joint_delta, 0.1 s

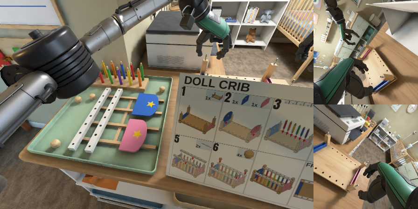R joints 96 55 -68 76 71 -73 20, 660 -351 220, -1 0 -100, 100 0 -1, 46, tips 15 16 124, 24 77 125, 6 78 125, -10 40 66, -22 39 59. L joints 102 6 -72 47 97 -68 -58, 667 -60 225, 32 0 -95, 0 100 0, 47, tips 14 -16 124, 24 -77 125, 6 -77 125, -10 -40 66, -21 -39 60. Torso joints 191. Base. Head 11 34. Camera 166 19 460, 69 16 -71, 19 -98 -4

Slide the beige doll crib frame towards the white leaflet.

R501506501513499497506500t500500500i500500500r500500500l500500500 L499512499523498501511499t500500500i500500500m500500500l500500500 B507498498
